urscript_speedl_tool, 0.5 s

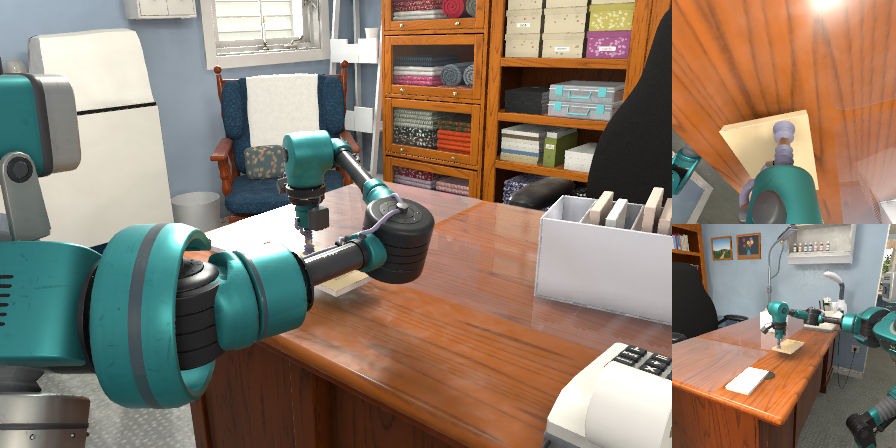R -62 383 951, 0 100 0, 72 0 69, 0. Camera 427, -1 33 94, 100 4 0

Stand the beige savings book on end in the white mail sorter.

speedl(in_tool([0.003, 0.050, -0.085, -0.12, -0.01, 0.25]), a=5)
rq_move(255)
